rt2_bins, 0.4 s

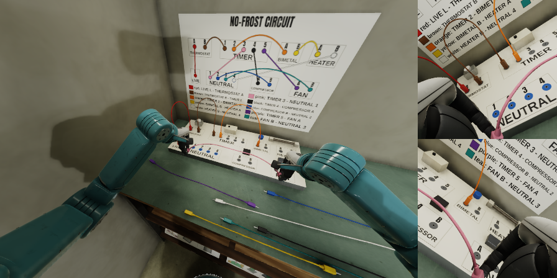R 441 -212 119, 4 9 -100, 94 -34 0, 1, tips 15 36 124, 16 59 126, 7 45 64. L 526 135 120, 0 -10 -99, -100 4 0, 0, tips 15 -36 124, 16 -58 126, 7 -45 64. Base. Camera 147 8 524, 74 7 -66, 10 -100 0

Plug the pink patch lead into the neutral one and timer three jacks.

0 139 188 135 166 115 118 255 129 131 127 129 126 127 128 128 128 131 153 134 88 128 151 255 128 128 128 128 128 128 128 128 128 128 128 128
